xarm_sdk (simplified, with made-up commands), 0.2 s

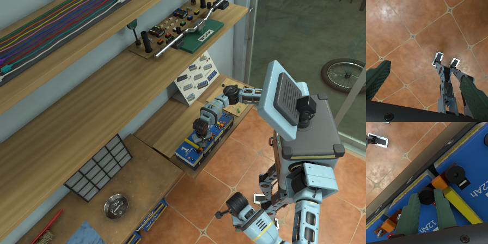R 501 -86 128, 0 0 -100, 90 44 0, 22. L 313 381 229, 0 0 -100, 15 -99 0, 104. Base. Camera 357 728 1474, 17 -59 -79, -98 -10 -14
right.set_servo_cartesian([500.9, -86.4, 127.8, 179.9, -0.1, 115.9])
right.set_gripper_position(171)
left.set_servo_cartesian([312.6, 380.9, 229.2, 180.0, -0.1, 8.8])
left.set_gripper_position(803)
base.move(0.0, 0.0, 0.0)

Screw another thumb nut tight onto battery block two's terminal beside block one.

right.set_servo_cartesian([501.0, -86.4, 128.8, 179.9, -0.4, 110.0])
right.set_gripper_position(2)
left.set_servo_cartesian([312.5, 380.8, 229.3, 180.0, -0.1, 8.8])
base.move(0.2, 0.0, 0.0)
